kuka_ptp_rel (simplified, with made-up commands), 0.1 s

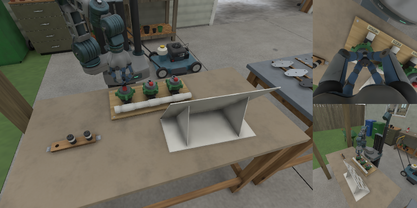R joints 66 -102 -10 124 0 66 -35, 343 4 154, 0 0 -100, 32 95 0, 21, tips 0 -20 156, 21 0 156, 0 20 157, -19 0 157. Torso joints 584. Base. Camera 1021 -11 647, -67 19 -72, 28 96 -1

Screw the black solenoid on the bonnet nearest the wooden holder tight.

PTP_REL {A1 5.73, A2 -4.85, A3 3.21, A4 -3.26, A5 -0.06, A6 -0.02, A7 11.21}
GRIP(6.7)
